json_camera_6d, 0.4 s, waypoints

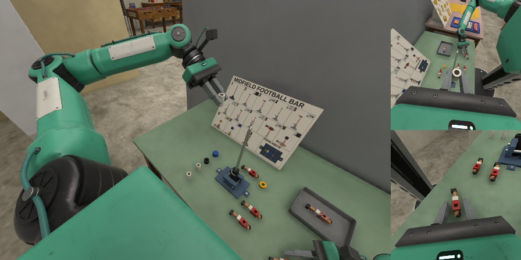R 277 389 436, -79 32 52, 19 -69 70, 36. L 76 -93 449, 58 81 0, -69 50 -53, 19. Base. Camera 604, 0 -72 -69
{"right": {"position": [0.277, 0.389, 0.436], "rotation": [-0.580, -0.656, -0.482, 0.191, -0.685, 0.703], "gripper": 0.036}, "left": {"position": [0.076, -0.093, 0.449], "rotation": [0.428, -0.304, -0.851, -0.691, 0.496, -0.526], "gripper": 0.019}, "base": [0.000, 0.000, 0.000]}

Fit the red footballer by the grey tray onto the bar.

{"right": {"position": [0.276, 0.389, 0.436], "rotation": [-0.580, -0.660, -0.478, 0.201, -0.684, 0.701], "gripper": 0.014}, "left": {"position": [0.075, -0.093, 0.449], "rotation": [0.430, -0.302, -0.851, -0.691, 0.497, -0.526], "gripper": 0.015}, "base": [0.000, 0.000, 0.000]}
